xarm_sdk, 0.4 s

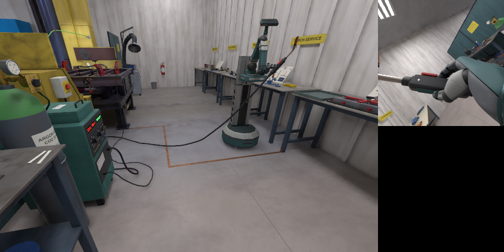R 598 -6 1194, 82 54 18, 49 -83 25, 35, tips 9 22 124, 19 70 125, 5 74 125. Base. Camera 2164 -1028 1296, -91 8 -41, 9 100 0
arm.set_servo_cartesian([597.8, -6.2, 1193.8, 53.4, -72.2, 158.5])
arm.set_gripper_position(309)
arm.move_thumb(9.0, 22.5, 123.8)
arm.move_index(19.1, 70.5, 124.7)
arm.move_middle(5.1, 74.2, 124.5)
base.move(0.0, 0.0, 0.0)

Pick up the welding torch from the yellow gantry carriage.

arm.set_servo_cartesian([598.2, -1.0, 1198.5, 53.8, -71.3, 158.5])
arm.set_gripper_position(175)
arm.move_thumb(17.1, 51.8, 115.0)
arm.move_index(20.8, 53.2, 119.8)
arm.move_middle(4.4, 63.6, 122.5)
base.move(0.1, 0.0, 0.2)
